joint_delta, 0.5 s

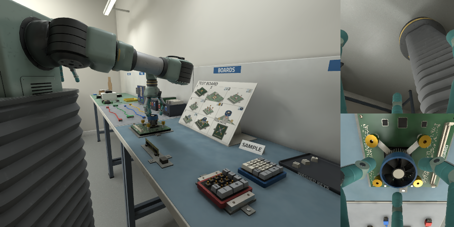R joints 71 56 -69 95 -140 118 86, 501 -365 95, -1 0 -100, 0 100 0, 70, tips 0 -43 147, 37 21 146, -37 21 147. L joints 108 27 -87 106 -112 118 -50, 444 90 283, 0 0 -100, 0 -100 0, 142, tips 0 82 147, 71 -41 147, -71 -41 147. Torso joints 377. Base. Camera -409 -476 300, 97 2 -22, 1 -100 -1

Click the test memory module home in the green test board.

R527502494501503525488499t500500500i500500500m500500500 B500500500
